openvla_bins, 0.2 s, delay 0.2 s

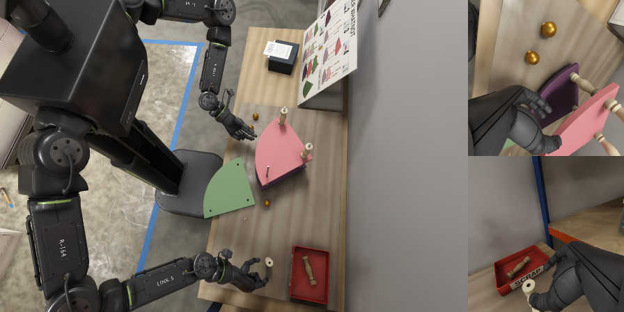R 86 351 741, 72 -15 68, 49 81 -33, 26, tips 13 13 104, 13 65 105, 5 37 62, -8 34 55, -18 33 50. L 68 -82 889, 78 51 -36, -19 -35 -92, 35, tips 12 -15 104, 20 -63 106, 5 -63 105, -8 -34 55, -18 -33 50. Base. Camera 941, -8 -34 -94

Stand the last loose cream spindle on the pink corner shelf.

128 129 131 128 128 128 80 128 128 128 128 128 128 128 128 128 128 128 128 128 128 128 128 128 128 128 128 128 112 128 128 128 128 128 128 128 128 128 128 128 128 128 128 128 128 128 128
